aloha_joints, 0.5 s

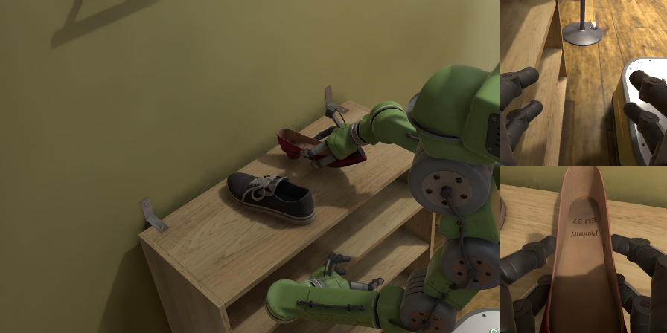R joints -23 -17 51 75 12 -65 115, 620 10 667, 78 24 -58, 29 -96 -1, 44, tips 19 -30 145, 18 30 146, -18 12 144, -18 -17 144. L joints 30 -16 27 68 110 -139 29, 357 126 496, 3 -90 -45, -100 -3 0, 85, tips 18 50 146, 18 -50 147, -18 -51 147, -18 51 147. Torso joints 440. Camera -340 809 1620, 67 -42 -61, -61 -78 -14
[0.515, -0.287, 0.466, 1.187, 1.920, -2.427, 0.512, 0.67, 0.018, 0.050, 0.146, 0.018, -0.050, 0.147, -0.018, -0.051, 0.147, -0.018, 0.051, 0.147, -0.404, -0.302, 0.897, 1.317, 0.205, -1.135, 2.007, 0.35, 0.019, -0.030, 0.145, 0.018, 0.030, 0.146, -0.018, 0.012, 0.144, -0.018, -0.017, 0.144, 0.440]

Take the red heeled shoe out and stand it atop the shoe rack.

[0.514, -0.284, 0.464, 1.184, 1.919, -2.426, 0.511, 0.68, 0.018, 0.051, 0.146, 0.018, -0.051, 0.147, -0.018, -0.050, 0.146, -0.018, 0.050, 0.146, -0.402, -0.272, 0.858, 1.277, 0.186, -1.079, 1.990, 0.23, 0.019, 0.000, 0.133, 0.019, -0.013, 0.124, -0.017, -0.001, 0.139, -0.017, 0.000, 0.138, 0.440]
